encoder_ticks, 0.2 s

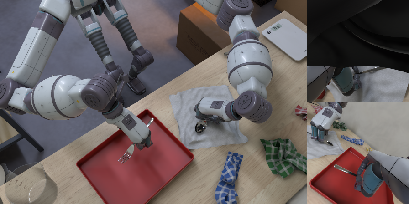R joints 87 56 -31 113 61 -87 27, 750 -314 920, 0 0 -100, 98 21 0, 0, tips 24 46 133, 28 66 135, 9 55 83. L joints 122 12 -81 54 117 -105 -103, 812 -33 859, 0 1 -100, 88 48 0, 0, tips 23 -44 133, 27 -70 134, 9 -55 84. Torso joints 277. Base. Camera 1067 -472 1790, -41 29 -87, 58 81 0
3033,2687,1697,3339,2741,1057,2350,0,24,46,133,28,66,135,9,55,83,3434,2179,1131,2668,3383,853,881,0,23,-44,133,27,-70,134,9,-55,84,277,0,0,2048

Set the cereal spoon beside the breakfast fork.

3033,2687,1697,3339,2741,1057,2350,0,25,50,131,28,64,134,9,55,83,3435,2179,1131,2668,3383,853,881,5,24,-39,133,27,-76,135,9,-55,87,277,0,0,2048
